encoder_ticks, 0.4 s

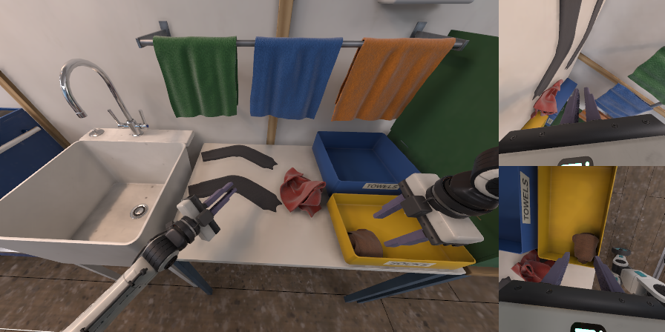R joints 81 89 -85 133 81 -81 138, 341 -356 936, 14 0 -99, -99 5 -14, 60. L joints -6 29 -30 114 9 -9 144, 496 64 905, 82 -56 -10, 44 51 74, 13. Torso joints 387. Base. Head 0 45. Camera 151 0 1359, 71 0 -71, 0 -100 0
2964,3059,1082,3563,2969,1125,3619,60,1979,2374,1710,3343,2155,1944,3684,13,387,0,0,2048,2048,2561

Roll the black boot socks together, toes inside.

2964,3059,1082,3563,2969,1124,3618,60,2148,2392,1629,3298,2240,1761,3532,13,387,0,0,2048,2049,2561
